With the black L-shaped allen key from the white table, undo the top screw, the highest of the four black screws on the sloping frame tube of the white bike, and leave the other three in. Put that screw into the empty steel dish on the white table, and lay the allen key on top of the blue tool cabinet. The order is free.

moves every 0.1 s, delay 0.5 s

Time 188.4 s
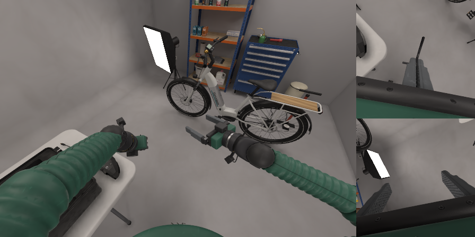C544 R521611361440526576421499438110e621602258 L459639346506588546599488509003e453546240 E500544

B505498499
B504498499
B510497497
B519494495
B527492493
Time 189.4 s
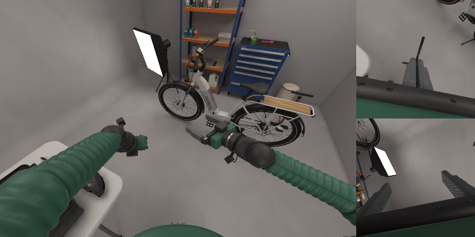C544 R522611362441526576421500438110e623602261 L460639347507588547599487509003e455546243 E500544

B560481484
B563480483
B566479483
B567479482
B567479482
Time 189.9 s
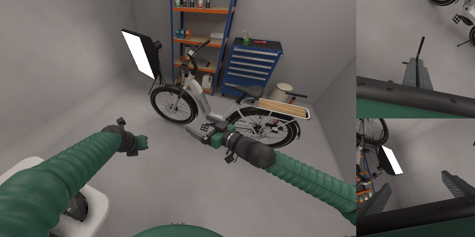C544 R522611361440526576421500438110e622602259 L459639347507588547599488509003e454546241 E500544

B567479482
B565479483
B562480484
B559481484
B556483485
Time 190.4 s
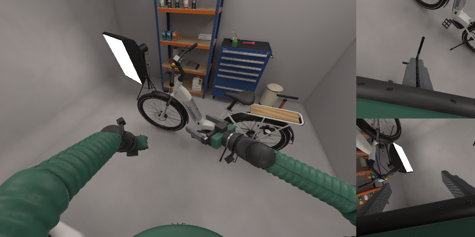C544 R522611361440526576421500438110e621602258 L459639346506588547599488509003e454546239 E500544

B551484487
B545486488
B538488490
B532490492
B525492493
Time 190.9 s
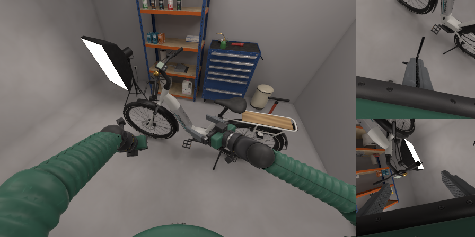C544 R522611361440526576421500438110e621602258 L459639346506588546599488509003e453546239 E500544

B517495495
B509497498
hold
hold
hold
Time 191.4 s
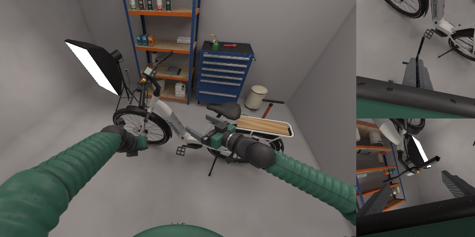C544 R521611361440526576421499438110e621602259 L459639346506588546599488509003e454546241 E500544

hold
hold
hold
hold
hold
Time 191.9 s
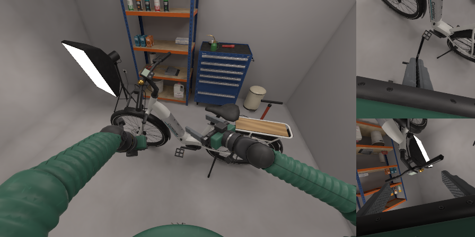C544 R521611361440526576421500438110e622602261 L459639346506588547599488509003e454546243 E500544

hold
hold
R499499499
R499501499 L499502499
R499505499e500507500 L499505499e500507501
